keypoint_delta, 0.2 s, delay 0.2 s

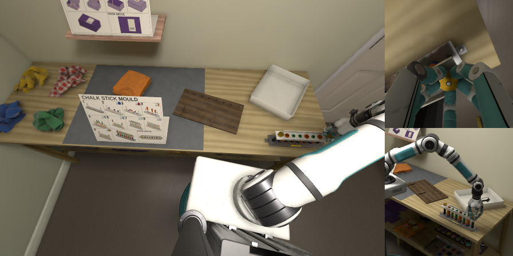R 748 784 332, 0 100 0, 3 0 -100, 22, tips 0 -19 146, 17 -7 146, 14 14 146, -9 17 147, -17 -10 145. Base. Head 12 64. Camera 895, 0 90 44, 100 0 0

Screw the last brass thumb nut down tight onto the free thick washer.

R500498499515501482486501519t501515491i484512489m478490487r503476487l519506489 B500500500 E500500
